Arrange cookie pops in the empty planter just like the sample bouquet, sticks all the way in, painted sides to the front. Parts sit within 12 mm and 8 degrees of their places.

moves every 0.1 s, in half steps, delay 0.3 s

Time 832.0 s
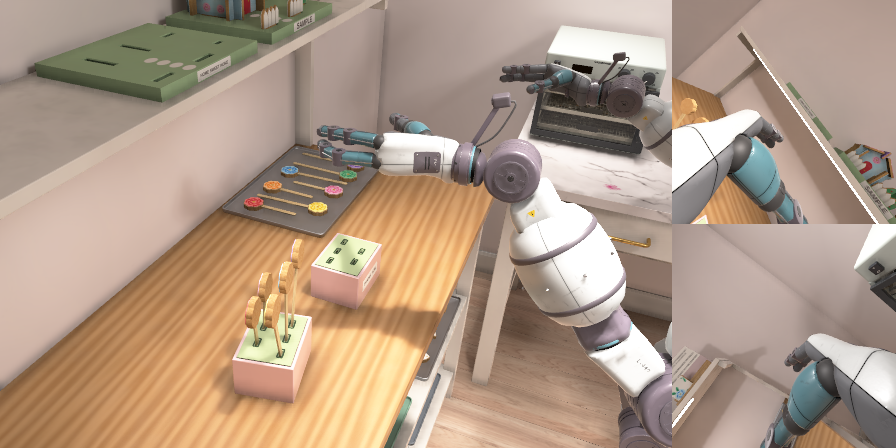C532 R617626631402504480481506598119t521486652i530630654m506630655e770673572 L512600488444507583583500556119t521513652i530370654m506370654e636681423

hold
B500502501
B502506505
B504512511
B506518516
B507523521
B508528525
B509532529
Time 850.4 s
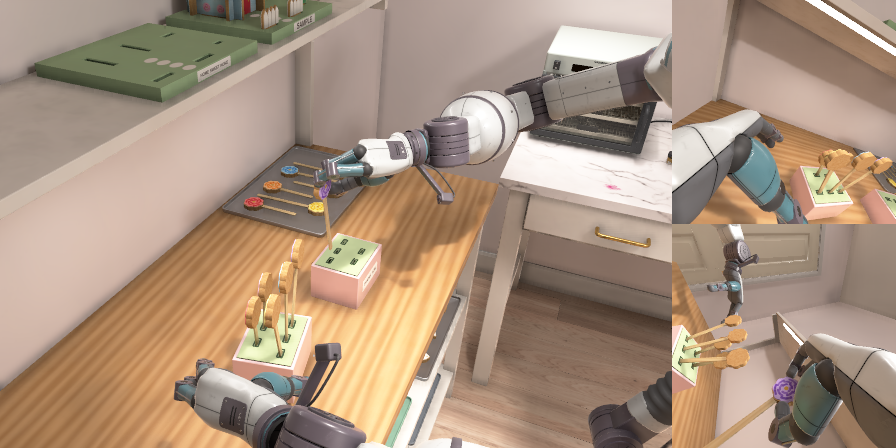C532 R495629488412548502467442426025t524526633i525590635m508552583e618629600 L475652400511558581599500487119t521514652i530370654m506370654e603634316

hold
hold
R498506502
R499510504
R499512506502500498500
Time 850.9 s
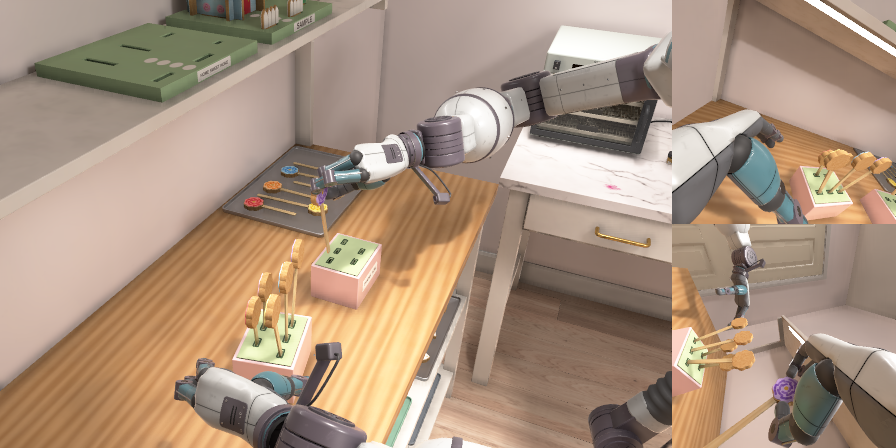C532 R494631487413549500468444424025t524526633i525590635m508552583e616626600 L475652400511558581599500487119t521514652i530370654m506370654e603634316

R499510506
R499510506
R499514504
R499514504
R501514504
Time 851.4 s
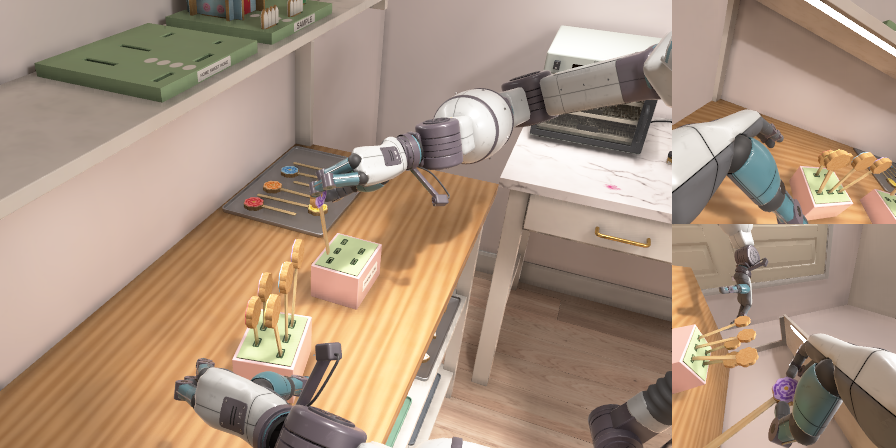C532 R494633488413550501468445423025t524526633i525590635m508552583e616626601 L475652400511558581599500487119t521514652i530370654m506370654e603634316

R501510504
hold
hold
hold
R500502500
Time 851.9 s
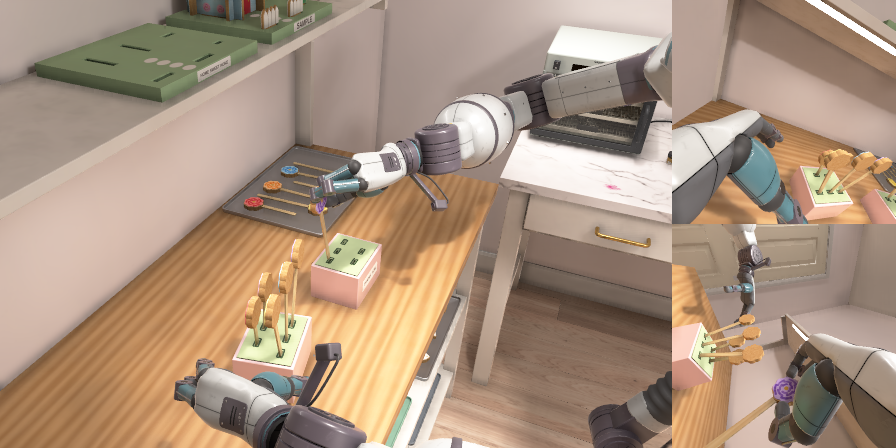C532 R494636489413550501468445423025t524526633i525590635m508552583e618628601 L475652400511558581599500487119t521514652i530370654m506370654e603634316

R502504498
R502506500
R502508500
R502508502
R502508502
R501508504
R501510504
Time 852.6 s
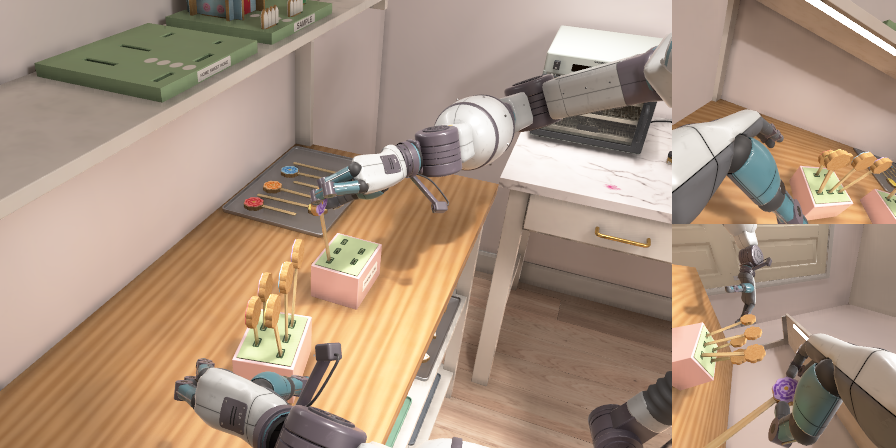C532 R495637489413550501468445423025t524526633i525590635m508552583e619629601 L475652400511558581599500487119t521514652i530370654m506370654e603634316

R502512502
R502512502
R500512502500502498500e500496502
R500510502e498494502
R500510502e500498500
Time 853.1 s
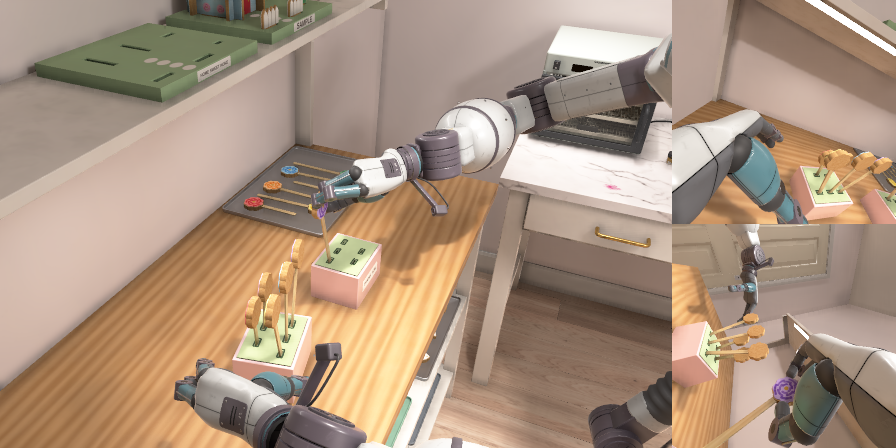C532 R495639490413550501468445423025t524526633i525590635m508552583e620630600 L475652400511558581599500487119t521514652i530370654m506370654e603634316

R502512502e504506499
R499510504502500500500e504506499
R500510502
R500510502
R500512502500500498500
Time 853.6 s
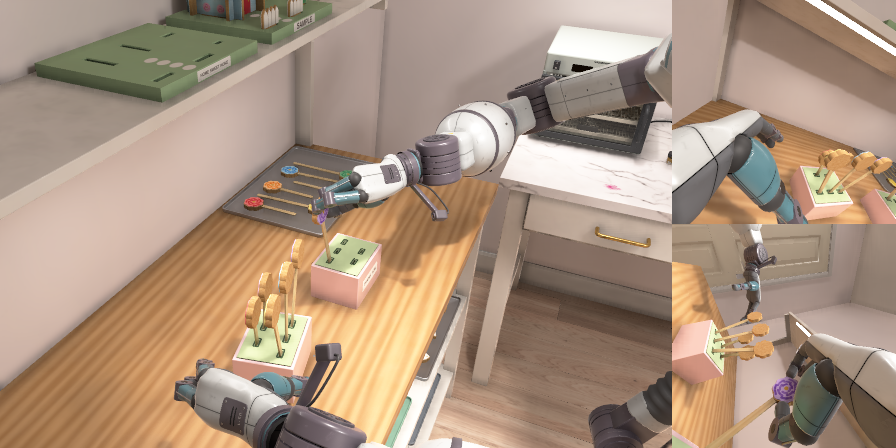C532 R495642490414550502466445423025t524526633i525590635m508552583e621630600 L475653400511558581599500487119t521514652i530370654m506370654e603634316

R499510504
R501510504
R502510502
R502512502
R502510502
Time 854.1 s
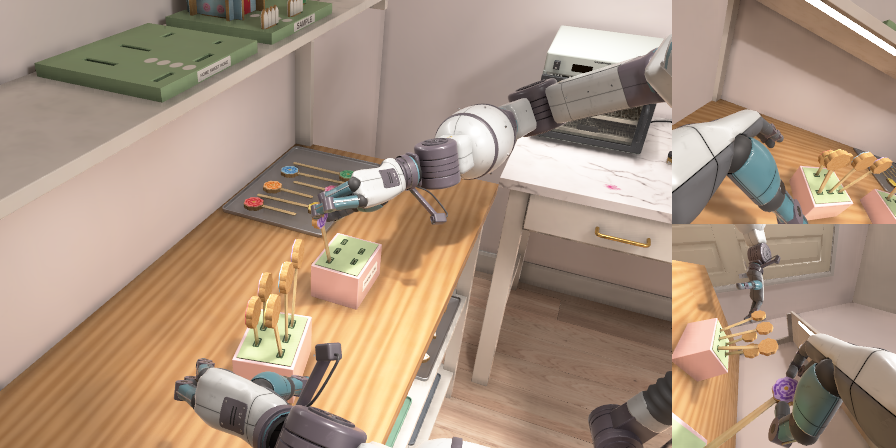C532 R495645491414551502466446423025t524526633i525590635m508552583e621631600 L475652400511558581599500487119t521514652i530370654m506370654e603634316

hold
R500500500
hold
hold
Rt500502499i500497499m500499499
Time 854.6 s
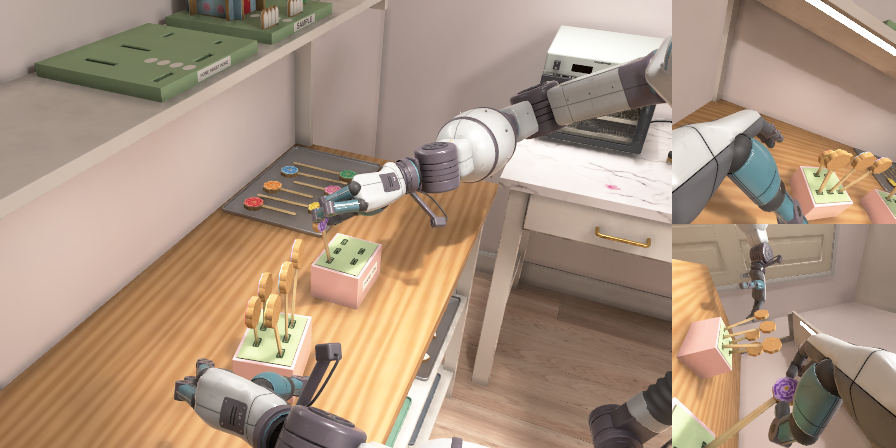C532 R495647492414551502466446423025t524526633i525590635m508552583e623632600 L475652400511558581599500487119t521514652i530370654m506370654e603634316

Rt500501500i500499500m500499500
Rt500499500i500501500m500500501
Rm500501500
Rt500498500i500501500m500501500
Rt500498500
Rt500495506i499503506
Rt496494509i498504509m501501505
Rt498496507i498505508m501501507
Ri499502503m501501507
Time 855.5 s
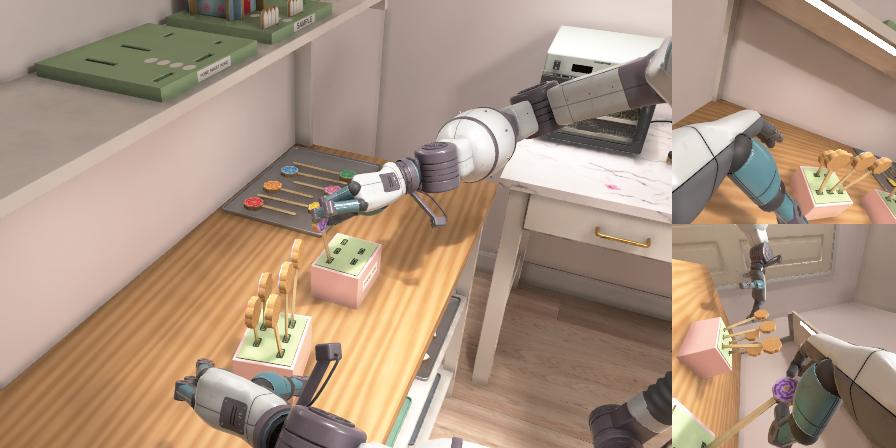C532 R495647491414551502466446423029t524524634i525593635m508552582e623632600 L475652400511558581599500487119t521514652i530370654m506370654e603634316

Rm500501505
Rt500500501m500501504
hold
hold
hold
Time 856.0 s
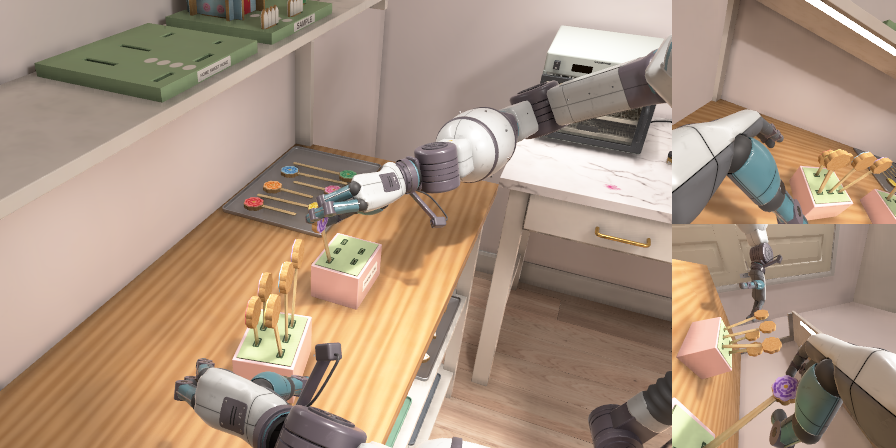C532 R495647492414551502466446423036t522519642i523598644m509553591e623632600 L475652400511558581599500487119t521514652i530370654m506370654e603634316

R519496495496502497500
R540492490493504495500
R557490495484508487500
R561492510473512480500
R557496537466518474500e553494526
R549502562460522469500e561482536
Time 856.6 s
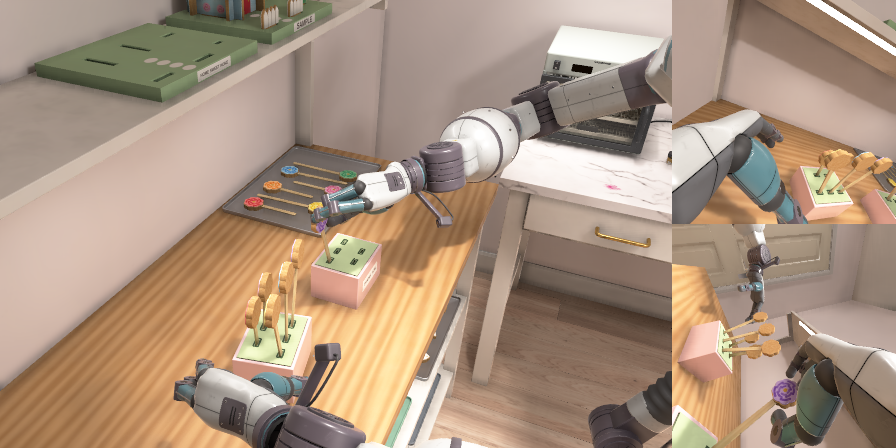C532 R499647491415553502464445425037t522519643i523598644m509554593e625633601 L475653400511558581599500487119t521514652i530370654m506370654e603634316

R533508584459526467500e563472538
R519514598457530465500e559466538
R506520604459534465500e549464534
R498522605459536465500
R490524602461540467500
